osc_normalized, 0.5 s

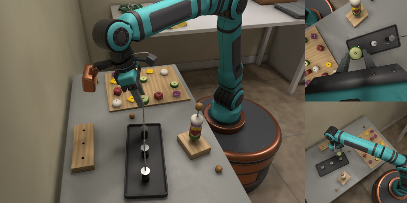R 493 546 189, -31 -2 -95, -6 100 0, 39. Camera 397 1142 660, 8 -78 -63, -100 -9 0

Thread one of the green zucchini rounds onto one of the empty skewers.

[-0.001, 0.002, -0.496, 0.000, 0.000, 0.000, 0.40]
